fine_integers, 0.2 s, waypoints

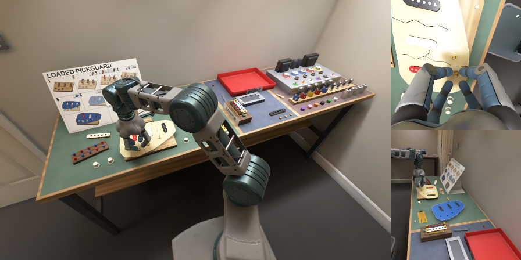R 530 284 68, 0 0 -100, -89 45 0, 27, tips 0 -23 158, 23 0 157, 0 23 157, -23 0 157. Base. Head -13 47. Camera 18 145 647, 67 -16 -73, -23 -97 0
53000,28446,6844,-16499,26680,23,2695,0,-2303,15763,2311,0,15710,0,2292,15706,-2315,0,15726,0,0,0,-2297,8130

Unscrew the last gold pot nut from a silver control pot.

53261,27819,6909,-9614,29862,5,2703,0,-2312,15763,2325,0,15707,0,2344,15708,-2370,0,15728,0,0,0,-2298,8130
